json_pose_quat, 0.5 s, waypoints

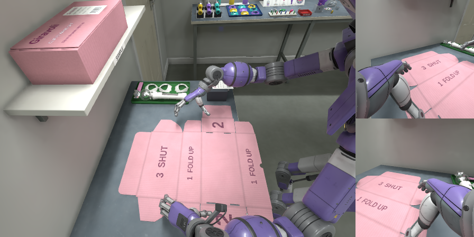R 600 99 883, -25 48 -84, 89 46 0, 96, tips 15 -30 113, 21 123 113, 4 124 113, -13 123 111. L 429 476 884, 9 -54 -84, -99 -16 0, 96, tips 16 30 113, 21 -124 112, 4 -125 113, -13 -123 111. Base. Camera 308 672 1552, 38 -57 -73, -87 -49 -6
{"right": {"position": [0.600, 0.099, 0.883], "rotation": [0.241, -0.500, -0.818, -0.147], "gripper": 0.096, "thumb": [0.015, -0.030, 0.113], "index": [0.021, 0.123, 0.113], "middle": [0.004, 0.124, 0.113], "ring": [-0.013, 0.123, 0.111]}, "left": {"position": [0.429, 0.476, 0.884], "rotation": [0.185, 0.729, -0.623, 0.216], "gripper": 0.096, "thumb": [0.016, 0.030, 0.113], "index": [0.021, -0.124, 0.112], "middle": [0.004, -0.125, 0.113], "ring": [-0.013, -0.123, 0.111]}, "base": [0.000, 0.000, 0.000]}

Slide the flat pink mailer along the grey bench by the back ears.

{"right": {"position": [0.598, 0.100, 0.863], "thumb": [0.015, -0.021, 0.118], "index": [0.021, 0.113, 0.120], "middle": [0.004, 0.116, 0.120], "ring": [-0.013, 0.114, 0.118]}, "left": {"position": [0.428, 0.478, 0.864], "rotation": [0.184, 0.729, -0.622, 0.216], "thumb": [0.016, 0.020, 0.119], "index": [0.021, -0.114, 0.119], "middle": [0.004, -0.115, 0.120], "ring": [-0.013, -0.114, 0.117]}, "base": [0.000, 0.001, -0.001]}
